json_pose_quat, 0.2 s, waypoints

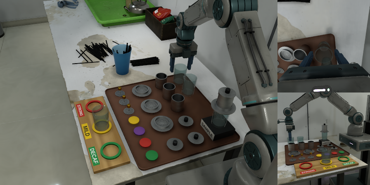R 673 -49 84, 0 1 -100, -1 -100 -1, 73. Camera -229 427 743, 74 -23 -63, -29 -96 2
{"arm": {"position": [0.673, -0.049, 0.084], "rotation": [0.003, -1.000, 0.004, 0.001], "gripper": 0.073}}

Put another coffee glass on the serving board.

{"arm": {"position": [0.672, -0.049, 0.084], "rotation": [-0.001, -1.000, 0.004, 0.002], "gripper": 0.057}}
